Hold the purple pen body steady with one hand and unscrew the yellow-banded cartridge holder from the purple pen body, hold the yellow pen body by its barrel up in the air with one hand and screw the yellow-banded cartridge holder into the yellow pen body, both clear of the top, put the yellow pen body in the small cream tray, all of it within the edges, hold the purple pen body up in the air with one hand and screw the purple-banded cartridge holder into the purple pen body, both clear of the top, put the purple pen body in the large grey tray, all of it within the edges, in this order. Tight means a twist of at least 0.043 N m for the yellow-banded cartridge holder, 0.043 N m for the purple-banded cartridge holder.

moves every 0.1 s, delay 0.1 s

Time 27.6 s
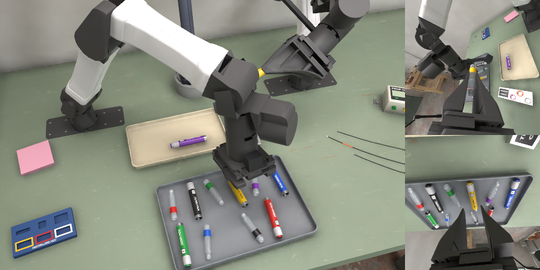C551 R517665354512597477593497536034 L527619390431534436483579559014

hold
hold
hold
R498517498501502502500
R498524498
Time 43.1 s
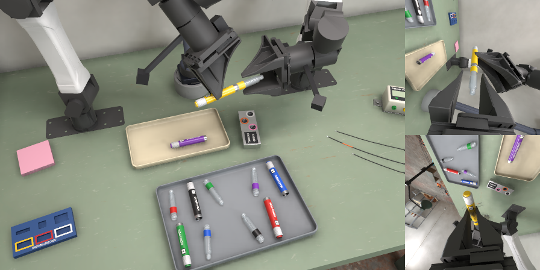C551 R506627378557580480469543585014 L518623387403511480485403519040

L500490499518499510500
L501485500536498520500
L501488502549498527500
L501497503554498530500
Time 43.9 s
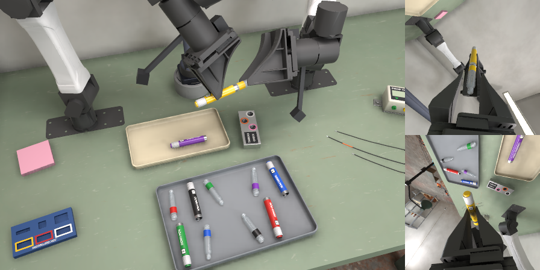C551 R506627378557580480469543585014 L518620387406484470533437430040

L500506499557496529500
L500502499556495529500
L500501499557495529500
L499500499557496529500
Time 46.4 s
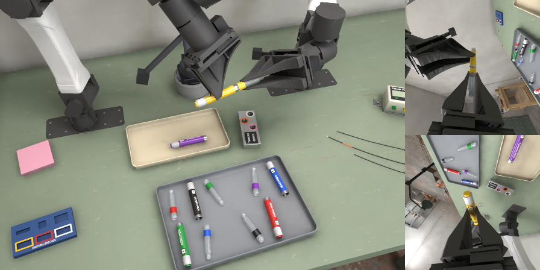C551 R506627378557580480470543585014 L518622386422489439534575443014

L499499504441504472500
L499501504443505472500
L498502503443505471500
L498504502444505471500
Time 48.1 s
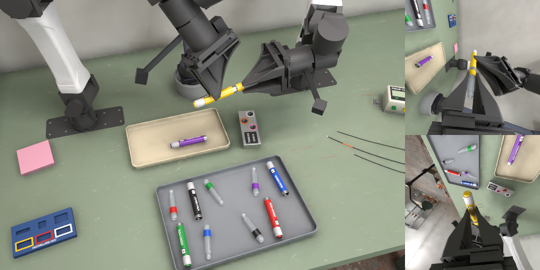C551 R506627378556580479469543585014 L517622384403510479486403518015

hold
hold
R495500500501499498500 L509500504501499501500
R475507495503500501500 L524501511502498504500
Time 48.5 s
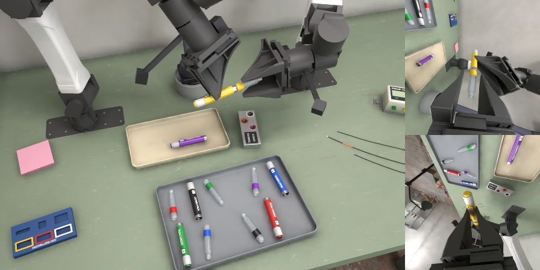C551 R505627378556580480469543585014 L518623385403511480486402517036

R463518497506502503500 L531504507508494506500
R464530505511504504500 L526511494522490506500
R470540516515505505500 L516515482532488505500
R471546521517506507500 L511515479536486505500
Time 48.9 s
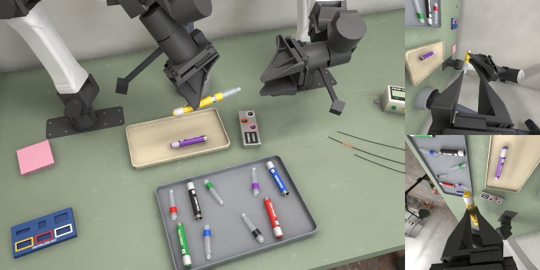C551 R493636378551585487470532590014 L528625384404508472492400498036

R472545523517506507500 L508511479534485504500
R473543524517507507500 L506514480534485503500
R475543524515507506500 L504515482534485503500
R479543521513506506500 L503518483534484503500
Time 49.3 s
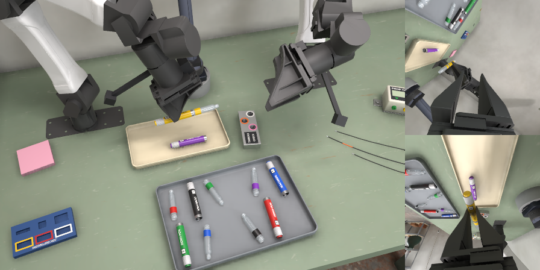C551 R482654388540592503475507597014 L531631376411520460502412453036

R486540516510505505500 L503518485534482503500
R495534510506503503500 L502519487533481503500
R500529505 L501518489532479502500
R500523503 L500519490531478502500
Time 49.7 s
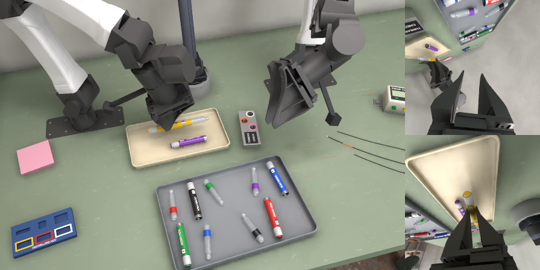C551 R478668393535593511480496598014 L532638371420536452520441422036

R499518502501500501500 L500518491531477502500
R500514501 L500518492529476501500
R500512501 L499517493528474500500
R500511502 L497516494526473500500
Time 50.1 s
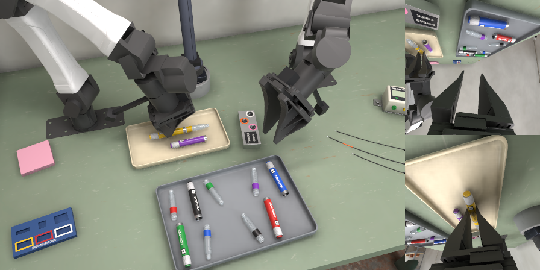C551 R478674393534593511480496598014 L531646367435555447548475416036

R499508502500500500500 L496515494524471499500
L495515494522469498500
L493515494520467498500
R499506502 L492514493516467497500
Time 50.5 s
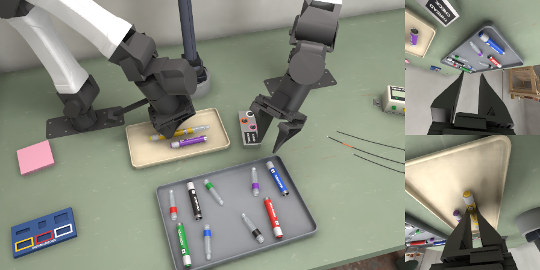C551 R478675393535593511480496598014 L530652365458573446578499438036

L490514492513466496500
L488515491509466495500
L490520492506472496500
L494526493503481497500
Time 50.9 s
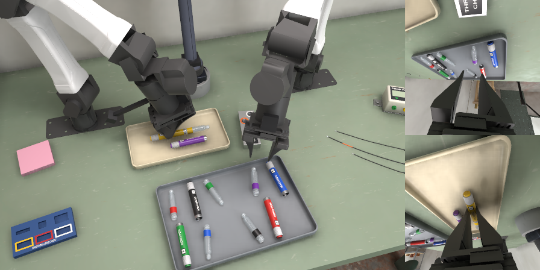C551 R478675393535593511480496598014 L526658362486583445598502479036

L498524495501491497500
L498514496
R499505501 L499508500500499499500
R499504501
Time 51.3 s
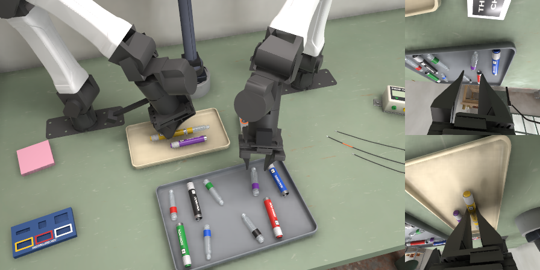C551 R478675393535593511480496598014 L525664360494583445600501490036

R499503501
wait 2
L501514500501495499500
L502521500502492498500
L503523499502493498500
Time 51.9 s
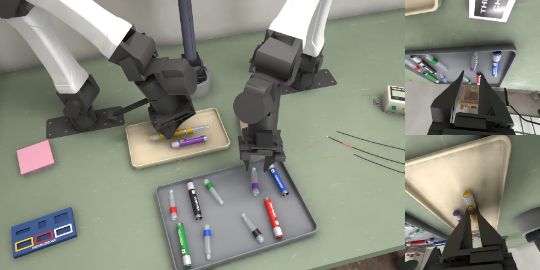C551 R478675393535593511480496598014 L525666360496584445600501494036

L502518498501496499500
L502514498
L501512498
L502512499
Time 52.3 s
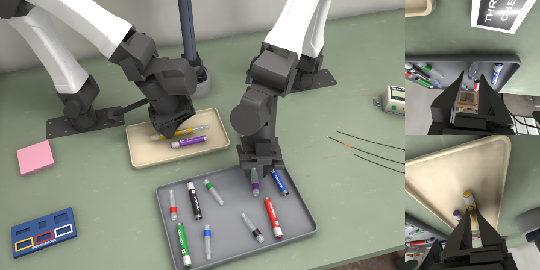C551 R478675393535593511480496598014 L525671359499584446600500498036

L502511499
hold
hold
hold
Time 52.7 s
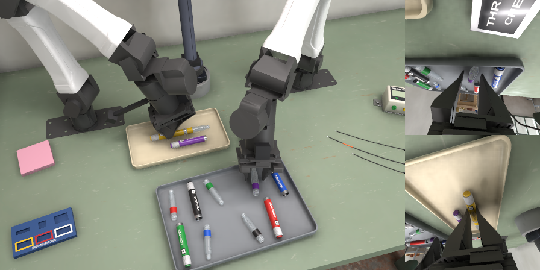C551 R478675393535593511480496598014 L525673359499584446600500498036

R500503501500500500518 L502505500500499499464
hold
R499503501
hold
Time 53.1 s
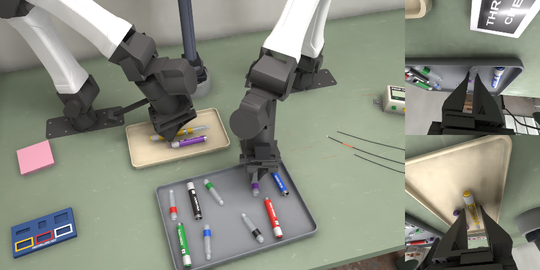C551 R478675393535593511480496598032 L525673359499584446600500498014

hold
hold
R498483498500500499500 L500484502499499500500
R499464495 L500465505500499502500
R506454489499500501500 L507460515505497511500
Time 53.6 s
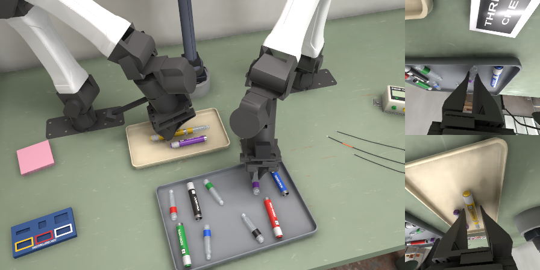C551 R477672393534593511480496598032 L526671360500585447600499499014

R517459482498500504500 L511467524510494522500
R528477478497500507500 L514478529514491530500
R533497478498500508500 L512487532515490533500
R524516486499501506500 L509490535515491534500
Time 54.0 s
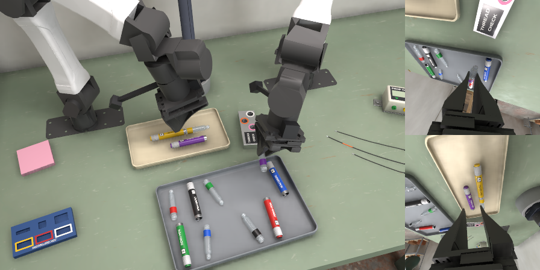C551 R485660386529595509481497598032 L530660368477588458595529508014

R511524496 L506487534514491534500
R503519500 L505481532512491536500
L504476530509490537500
L503471529507491537500
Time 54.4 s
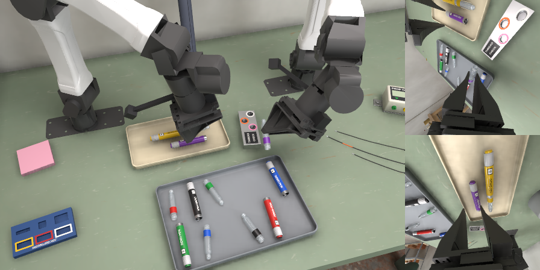C551 R490665384527596508481497598032 L533654379442575467570566526014

L502468526505491536500
L503469522503492533500
L504473518501494527500
L503483510499497516500
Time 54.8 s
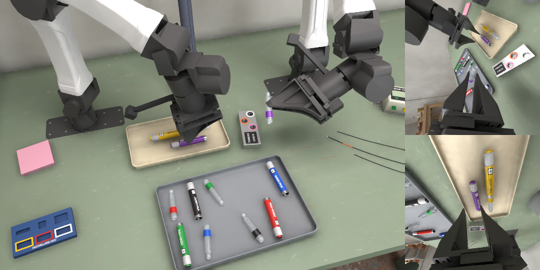C551 R490665384527596508481497598032 L534644388420548464535586536014

L501492504499498507500
hold
hold
hold
